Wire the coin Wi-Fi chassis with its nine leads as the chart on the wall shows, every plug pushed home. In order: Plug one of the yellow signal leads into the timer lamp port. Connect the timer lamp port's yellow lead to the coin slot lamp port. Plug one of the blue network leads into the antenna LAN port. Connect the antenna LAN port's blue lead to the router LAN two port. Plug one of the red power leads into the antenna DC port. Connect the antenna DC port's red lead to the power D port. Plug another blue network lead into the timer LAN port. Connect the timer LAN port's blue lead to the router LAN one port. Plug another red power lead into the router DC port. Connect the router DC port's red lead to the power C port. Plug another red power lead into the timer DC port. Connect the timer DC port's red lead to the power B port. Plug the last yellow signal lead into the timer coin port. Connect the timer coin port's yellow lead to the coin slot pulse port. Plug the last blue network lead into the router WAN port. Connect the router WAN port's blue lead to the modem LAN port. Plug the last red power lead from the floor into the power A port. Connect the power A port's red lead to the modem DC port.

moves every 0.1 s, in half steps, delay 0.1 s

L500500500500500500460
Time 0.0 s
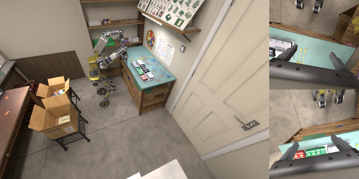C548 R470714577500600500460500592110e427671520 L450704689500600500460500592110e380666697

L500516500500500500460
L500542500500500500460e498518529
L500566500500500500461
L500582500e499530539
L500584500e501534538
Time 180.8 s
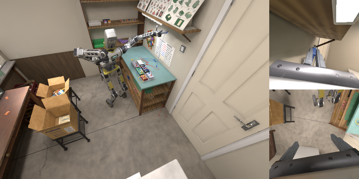C548 R433675470500600500570500571110e364632487 L607620614576468443440500420011e507669675

hold
hold
hold
hold
hold
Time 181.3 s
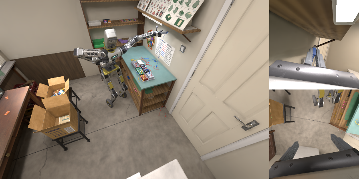C548 R433675470500600500570500571110e364632487 L607620614576468443440500420011e507669675

hold
hold
hold
hold
hold
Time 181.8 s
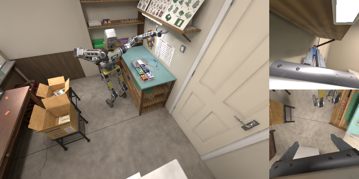C548 R433675470500600500570500571110e364632487 L607620614576468443440500420011e507669675

hold
hold
hold
hold
hold
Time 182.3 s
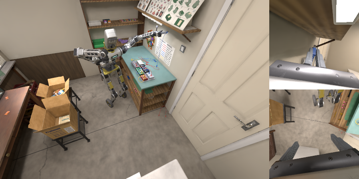C548 R433675470500600500570500571110e364632487 L607620614576468443440500420011e507669675

hold
hold
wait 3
L506502487
L512502474501498502500
L515504467
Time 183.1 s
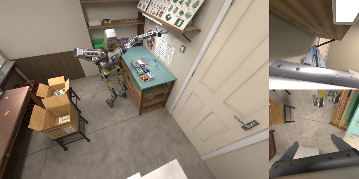C548 R433675470500600500570500571110e364632487 L608620613575467443440500420011e508669675

L513504467501500502500
L514504469
L514504469501500502500
L512504470
L512502470501500502500
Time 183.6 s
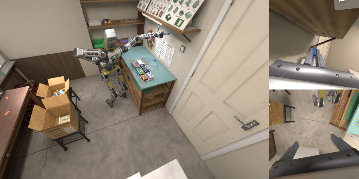C548 R433675470500600500570500571110e364632487 L612622604577470443440500420011e512664670

L514504469
L514504469
L512502470503500501500
L512502468
L512502468501500502500
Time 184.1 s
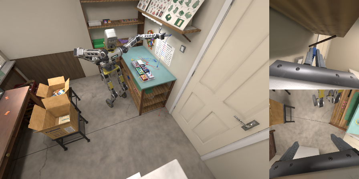C548 R433675470500600500570500571110e364632487 L616623596577471443440500420011e516660665

L513506472
L508502482
hold
hold
hold
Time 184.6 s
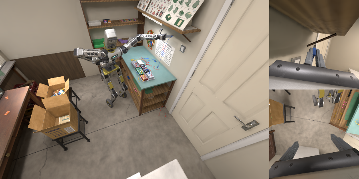C548 R433675470500600500570500571110e364632487 L618623590577472443440500420011e518657661

L500502500
hold
hold
hold
hold
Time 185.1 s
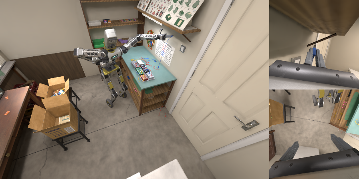C548 R433675470500600500570500571110e364632487 L618623590577472443440500420011e518657661

hold
hold
hold
hold
hold
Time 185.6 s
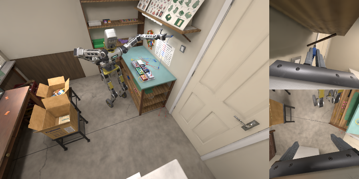C548 R433675470500600500570500571110e364632487 L618623590577472443440500420011e518657661

hold
hold
hold
hold
hold
